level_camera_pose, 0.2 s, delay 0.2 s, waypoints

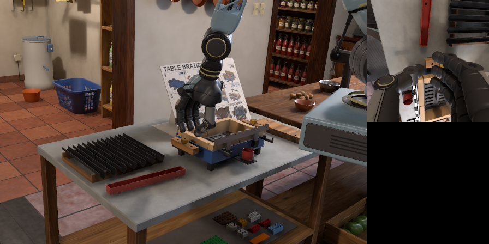R 58 433 1191, -16 97 19, -59 -25 77, 11, tips 0 -19 176, 30 17 179, 0 16 178, -30 17 178. Base. Camera 599, 2 33 94, 100 -5 0
R515608548484597519441475577011t500500500i500500500m500500500r500500500 B500500500

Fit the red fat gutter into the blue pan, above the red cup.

R495610534482596522442472576012m500499500
